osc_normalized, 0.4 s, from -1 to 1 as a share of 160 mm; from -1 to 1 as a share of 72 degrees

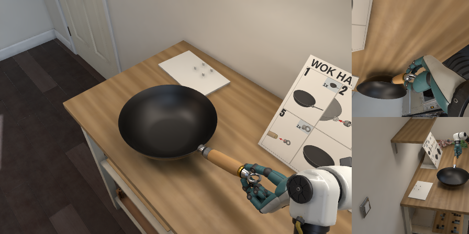R 542 -245 127, 49 83 -26, -30 -12 -95, 22, tips 15 27 124, 24 64 125, 6 64 125, -10 42 56, -22 41 51. Base. Camera 148 -221 732, 63 25 -74, 34 -94 -3

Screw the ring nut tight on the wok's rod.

[-0.006, 0.001, 0.006, -0.283, -0.501, 0.212, -0.06, 0.000, -0.060, -0.001, 0.000, 0.071, 0.000, 0.003, 0.067, 0.000, 0.001, -0.009, 0.042, 0.003, -0.011, 0.039, 0.000, 0.000, 0.000]
